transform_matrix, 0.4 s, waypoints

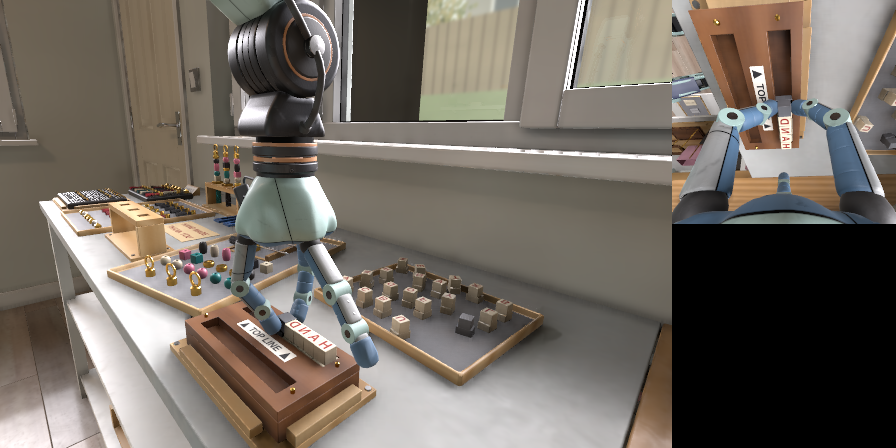R 385 -31 816, 0 -1 -100, 82 -57 1, 81, tips 0 -16 148, 14 9 148, -97 56 127. Base. Camera 183 -297 1003, 69 68 -25, 71 -71 2
matrix: 0.570 0.822 -0.001 0.385 0.822 -0.570 -0.012 -0.031 -0.011 0.006 -1.000 0.816; gripper: 0.081; thumb: 0.000 -0.016 0.148; index: 0.014 0.009 0.148; middle: -0.097 0.056 0.127
base: 0.000 0.000 0.000

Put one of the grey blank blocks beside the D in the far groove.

matrix: 0.570 0.822 0.000 0.385 0.821 -0.570 -0.013 -0.031 -0.010 0.007 -1.000 0.815; gripper: 0.084; thumb: 0.000 -0.019 0.148; index: 0.016 0.010 0.148; middle: -0.098 0.056 0.126
